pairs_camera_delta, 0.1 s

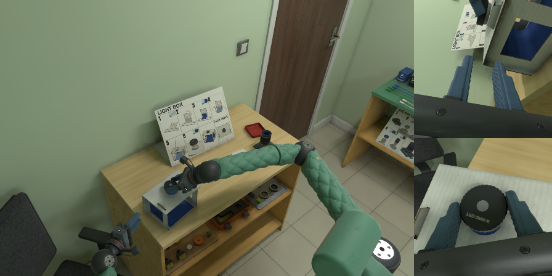R -151 199 1475, -76 33 56, 27 -62 73, 56. L -272 315 1359, 42 -57 71, -4 77 64, 26. Base. Camera 1285, 5 -76 -65

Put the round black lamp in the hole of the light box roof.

R: position x=-2 y=+11 z=+6 grip=-10 | L: position x=+0 y=+0 z=+0 | base forward=+0 left=+0 turn_left=+0.0
